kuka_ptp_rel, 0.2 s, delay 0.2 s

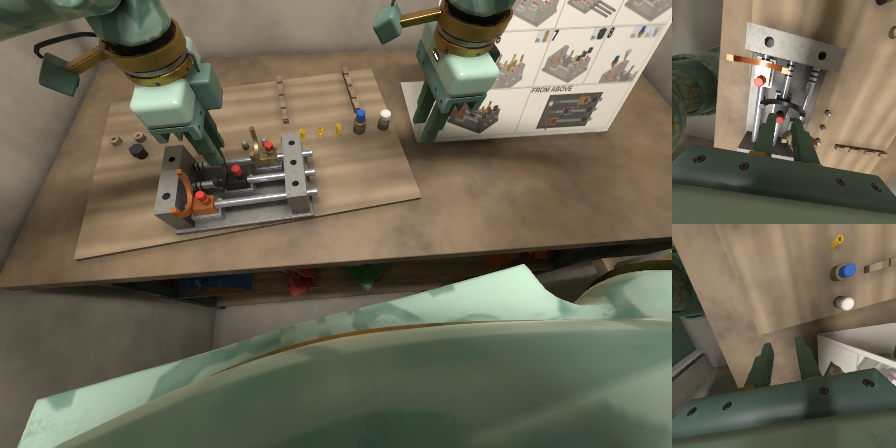R joints 120 56 -99 126 136 -107 20, 415 -223 967, 0 1 -100, 99 -11 0, 30. L joints 106 30 -84 111 137 -119 25, 450 96 968, -1 1 -100, 99 -11 -1, 23. Torso joints 242. Base. Camera 166 -15 1252, 39 -10 -91, -25 -97 0

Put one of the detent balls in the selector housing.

L: PTP_REL {A1 -2.90, A2 -8.45, A3 1.28, A4 -13.60, A5 -4.24, A6 -0.73, A7 -5.23}
